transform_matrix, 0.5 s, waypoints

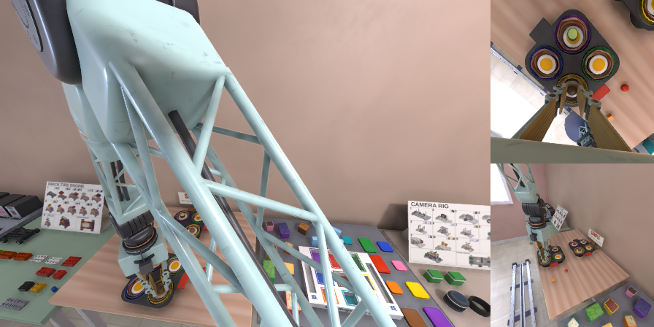R 383 579 919, 0 0 -100, 58 -81 0, 27. Base. Camera 71 221 1597, 89 11 -44, 12 -99 0
matrix: 0.814 0.581 0.000 0.383 0.581 -0.814 -0.002 0.579 -0.001 0.002 -1.000 0.919; gripper: 0.027
base: 0.000 0.000 0.000

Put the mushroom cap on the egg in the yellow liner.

matrix: 0.813 0.582 0.000 0.383 0.582 -0.813 -0.001 0.579 0.000 0.000 -1.000 0.916; gripper: 0.030
